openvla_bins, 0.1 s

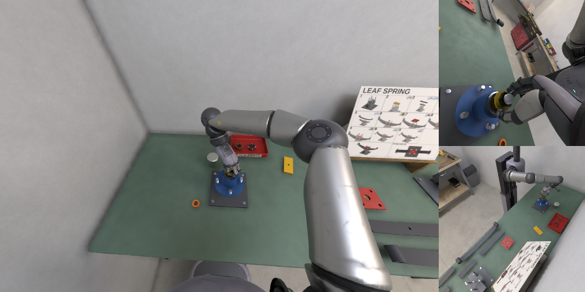R 40 83 551, 0 66 75, 55 63 -55, 38, tips 13 13 104, 20 65 105, 5 64 105, -8 34 55. Base. Head 4 49. Camera 645, 0 -66 -75

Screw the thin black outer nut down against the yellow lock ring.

128 128 128 129 101 96 122 128 128 128 128 128 128 128 128 128 128 128 128 128 128 128 128 128
